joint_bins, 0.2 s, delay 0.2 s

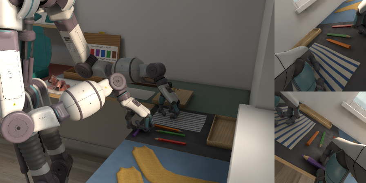R joints 10 13 -43 113 -19 -87 57, 476 10 0, 0 1 -100, 97 -23 0, 12, tips 24 35 133, 26 81 135, 8 54 93. L joints 14 28 -17 101 38 -64 -15, 596 208 0, 0 1 -100, -83 56 0, 15, tips 24 -33 134, 26 -82 135, 8 -54 93. Torso joints 568. Base. Camera 648 -1210 622, -14 93 -33, 99 16 3

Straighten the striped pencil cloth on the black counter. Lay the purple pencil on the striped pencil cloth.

128 128 128 129 128 128 128 26 128 128 128 128 128 129 128 128 128 128 128 128 129 128 128 128 31 128 128 128 128 128 128 128 128 128 127 128 128 128
